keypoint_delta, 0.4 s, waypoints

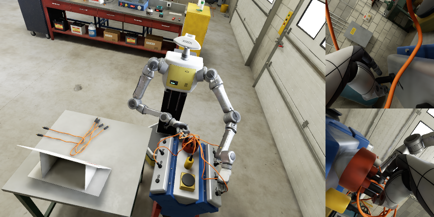R 336 1095 926, 30 9 -95, 96 -1 30, 16, tips 15 28 134, 17 74 136, 7 47 77, -11 43 70. L 548 1164 556, 12 84 -53, 54 39 75, 15, tips 15 -28 134, 17 -73 135, 7 -46 80, -11 -43 74. Base. Camera 1200, 10 66 74, 99 -14 0

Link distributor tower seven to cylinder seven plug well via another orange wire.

R497498508504500501496500499t500501500i500500500m499500503r500500501 L497495505501499501501500501t500500500i500500500m500500500r500500498 B500500500
